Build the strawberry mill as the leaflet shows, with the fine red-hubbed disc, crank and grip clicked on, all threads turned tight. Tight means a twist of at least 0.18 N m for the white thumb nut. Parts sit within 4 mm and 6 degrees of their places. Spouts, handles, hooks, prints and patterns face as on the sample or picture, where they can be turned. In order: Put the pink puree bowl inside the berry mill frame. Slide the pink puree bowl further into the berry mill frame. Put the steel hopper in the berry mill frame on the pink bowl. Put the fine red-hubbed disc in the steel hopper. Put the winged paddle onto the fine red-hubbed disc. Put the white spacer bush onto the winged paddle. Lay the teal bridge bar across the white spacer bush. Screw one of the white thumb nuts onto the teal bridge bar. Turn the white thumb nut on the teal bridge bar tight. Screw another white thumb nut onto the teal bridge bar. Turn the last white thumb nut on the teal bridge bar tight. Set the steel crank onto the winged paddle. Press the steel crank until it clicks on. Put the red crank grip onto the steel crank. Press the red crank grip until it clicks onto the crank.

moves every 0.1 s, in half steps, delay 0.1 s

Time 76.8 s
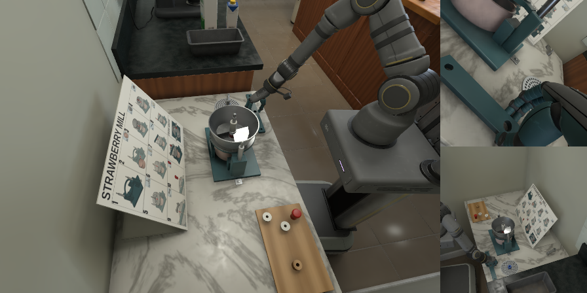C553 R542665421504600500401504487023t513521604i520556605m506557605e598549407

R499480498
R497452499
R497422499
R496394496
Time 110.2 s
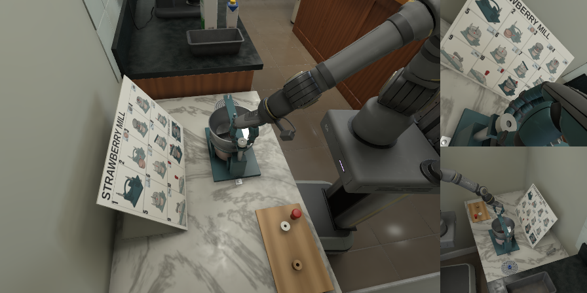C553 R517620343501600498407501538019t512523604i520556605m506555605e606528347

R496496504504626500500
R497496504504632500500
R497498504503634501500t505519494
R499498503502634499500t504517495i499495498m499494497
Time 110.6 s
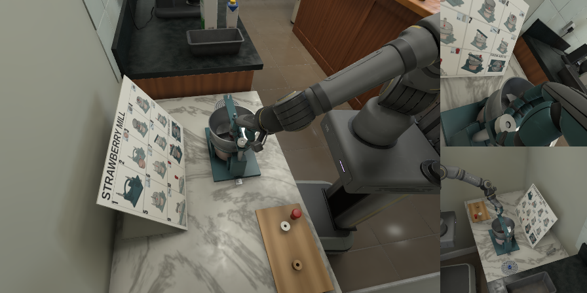C553 R517619343500600499448501586020t512522605i520555605m506554605e602533337

R499498503502620499500t502507498i500498499m500497499
R499498503501602497500t500499500i500501500m500501500
R499498503501568497500i500501500
R499498503499534498500t501499500i500502500m500502500
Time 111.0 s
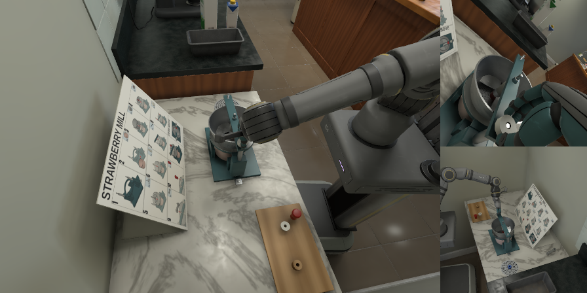C553 R517619343499600500512500599023t511520605i520555605m505555605e591544329

R501498502499492498500t501499500i500503500m500502500
R499500503500456500500t502496500i500505501m500505500
R499500503500422500500t502495500i500505501m500506500
R498500501502394499500t502497500i500504500
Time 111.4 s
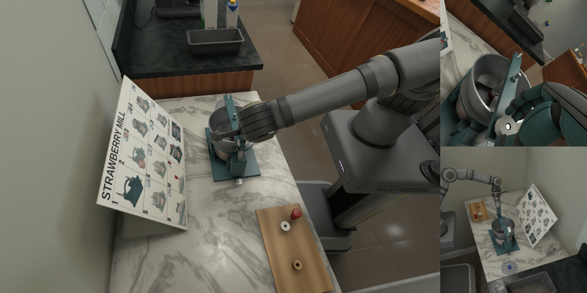C553 R517619344499600500500500600031t512516605i520560606m505560605e592543329

R500498500502378499500t501499500
R502498499500370500500t500501500
R502500499500368500500
R499502498500368500500
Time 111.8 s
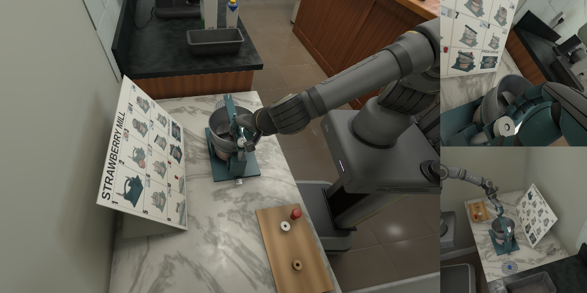C553 R517619344500600500442500581034t513516605i520562605m505562605e600535335

R501500497500380500500
R501500497498394501500
R500498500498406501500
R498498501498416501500
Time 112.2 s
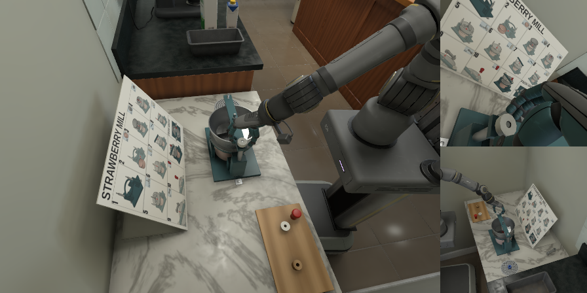C553 R517620343501600500404501526034t513516605i520562605m505563605e606528348

R497496504500426500500
R497496504501434502500
R496498502501436502500e486502556
R498498501500428500500
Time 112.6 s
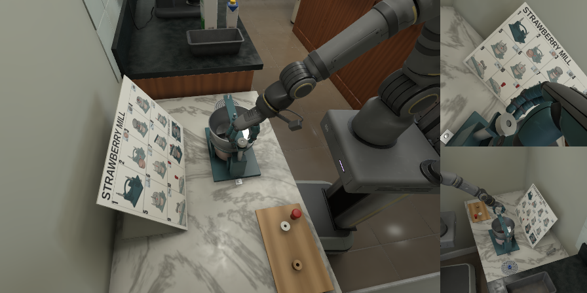C553 R517620343501600501401501484034t513516605i520562605m505563605e605526359

R497498499498416501500
R497496499496404502500
R495494498496390502500
R497496499496378502500
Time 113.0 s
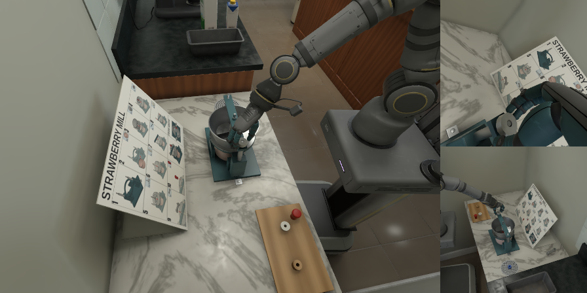C553 R517620343500600501420501440034t513516605i520562605m505563605e601528369

R498498501498370501500
R501500502497368499500
R502500504500368500500
R502502504500370500500t500504500i500498500m500497500
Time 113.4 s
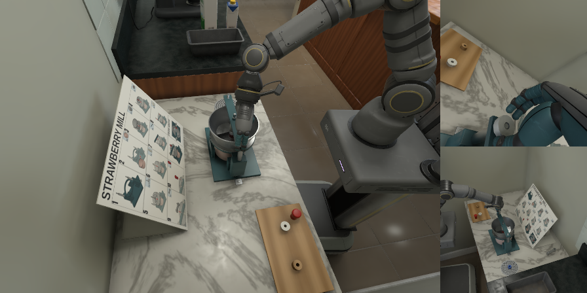C553 R517619343499600500491500400034t513516605i520562605m505563605e586539381

R502502504500384500500t500506500i500496500m500495500
R502502504501406497500t500506500m500495500
R502500504501440497500t500505500i500496500m500495500
R501498502502468499500t500500499i500496500m500495500
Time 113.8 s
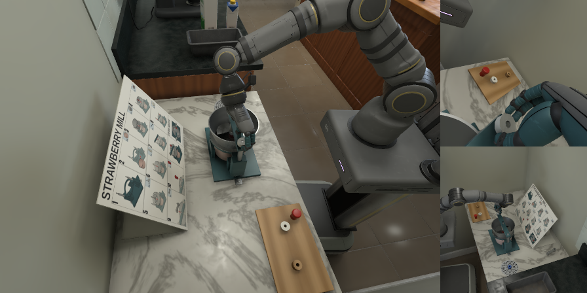C553 R517619343500600500547500412024t513521605i520558605m505557605e575550380

Ri500496500m500495500
Ri500496501m500500499
Rt500503500i500499500m500498499
Rt500511498i500497499m500495498
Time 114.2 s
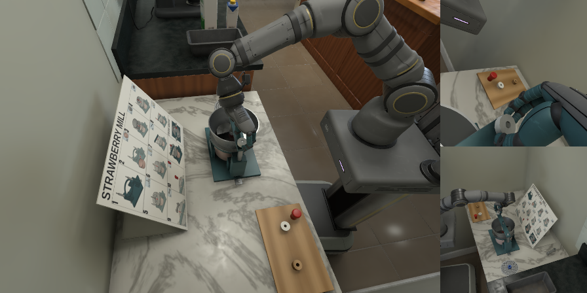C553 R517619343500600500552500414024t513519604i520556606m505556605e574550380

Rt501517496i499495497m500492497
Rt501513497i499495498m500493498
R500500500500514500500t501515496i499494498m499492497
R500498500500536500500t501516495i499493498m499491497
R500498500500568500500i499492498
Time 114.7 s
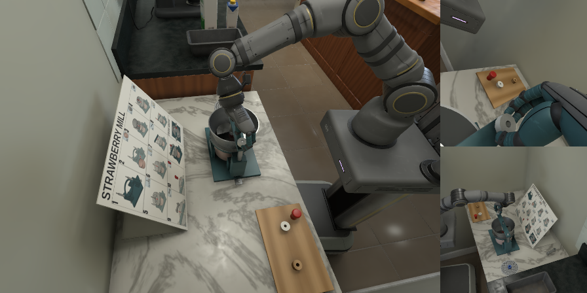C553 R517619343500600500545501411020t513522604i520556605m505555605e575549380

R500498500498598501500t501517495
R500498500498618501500m500491497
R500498500498630501500t502518495
R498498501500632500500t502520494i499492498
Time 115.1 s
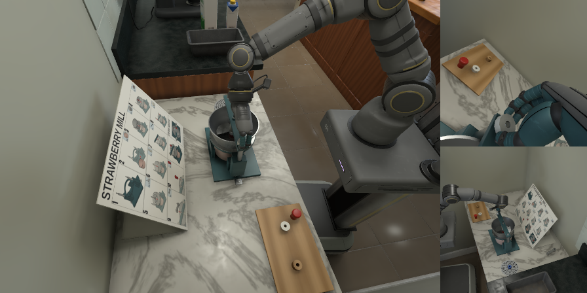C553 R517619343500600500495500400020t513522604i520555605m505554605e583541382

R498500501500634500500t502522492i499491497m500490496
R498500501500628500500t503524491i498490497m499489495
R499500503500620500500
R499500503500610500500
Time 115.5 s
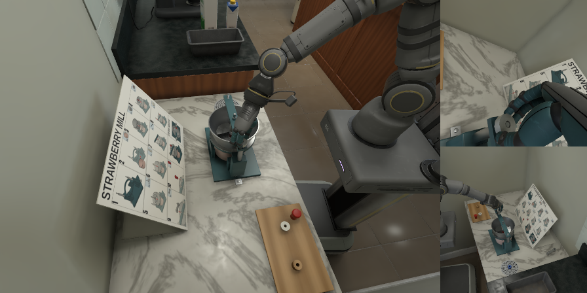C553 R517619343500600501428501431019t513522604i520555605m505554605e597530375

R499500503500594500500
R498498501499580503500
R497498499499568503500
R497498499498564501500
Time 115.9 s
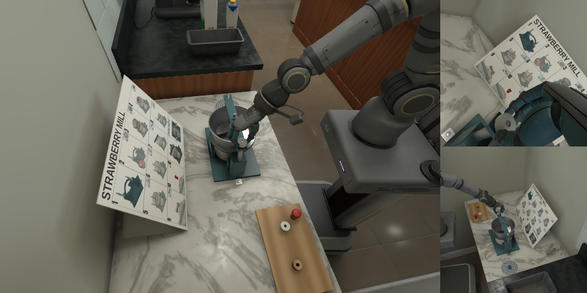C553 R517620343501600500402501482019t514523604i519555605m504553605e605526360

R497498499500570500500t500522492i499488496e510504439
R496498502500578500500
R496498502503584501500
R496498504504596503500
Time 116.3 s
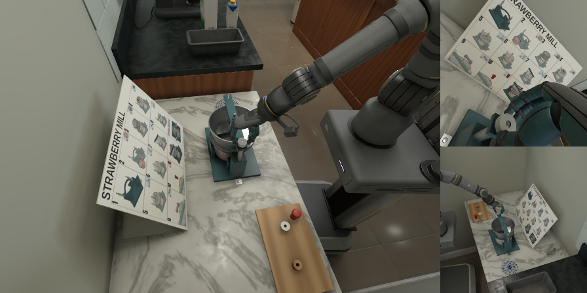C553 R517620343501600499402501518019t513523604i520555605m504554605e606526353

R496498504503612501500
R496498504503626501500
R497498504503632501500
R497498504503634501500t503524492i499491497m500491496
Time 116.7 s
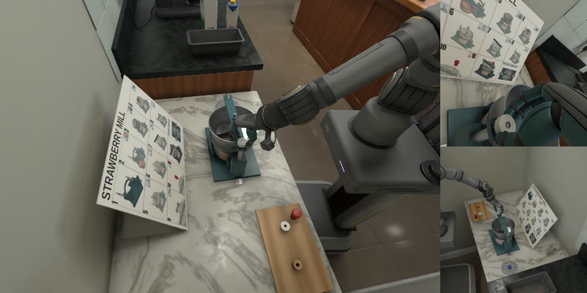C553 R517619343500600499439501579019t512521604i520554605m504553605e602533338

R499498503502634499500t503522493i499492498m500492497
R499498503500622500500t501510498i499497499m500496499
R499498503499604498500t501500500i500501500m500500499
R499498503499572498500t501499500m500501500
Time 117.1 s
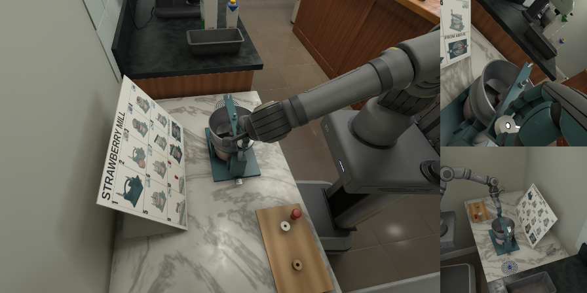C553 R517619343499600500505500600021t511520605i520554605m504554605e591543329

Rt501499500i500502500
R501500502501496497500t501499500i500503500m500502500
R501500502499460498500t501497499i500504500m500503499
R501500502500424500500t501496499i500505500m500507499
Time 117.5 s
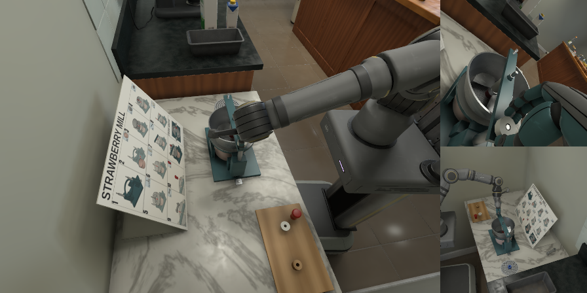C553 R517619344500600500517500599025t512518605i520556605m504556605e588546329

R501500502500396500500t501497500i500505500m501506500
R501500502500378500500t500499501
R500500500500370500500t500501501i500502501
R500500500500368500500
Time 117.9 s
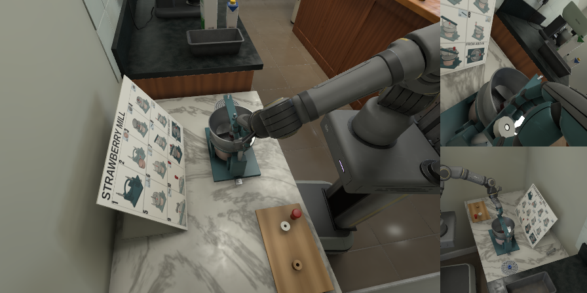C553 R517619344500600500460500592034t512515604i520562605m505562605e597537333

R499500498500368500500
R499500498500378500500
R501500497500392500500
R501500497498404501500
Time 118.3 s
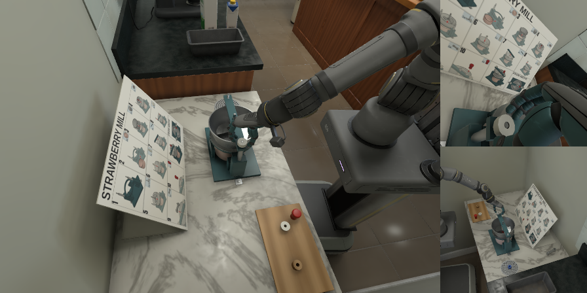C553 R517620343501600500406501534033t513516605i520562606m505562605e606528348

R500498500498416501500
R497496504499426503500
R496496504501434502500
R496496502501436502500e486502556
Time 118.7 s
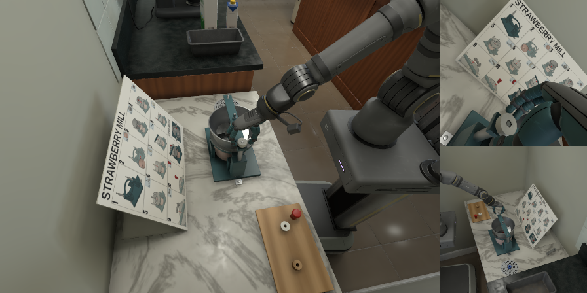C553 R517620343500600500401500489033t513516605i520562606m505562605e605526359

R498498501500430500500
R497498499498418501500
R497496499498404501500
R497494499496390502500
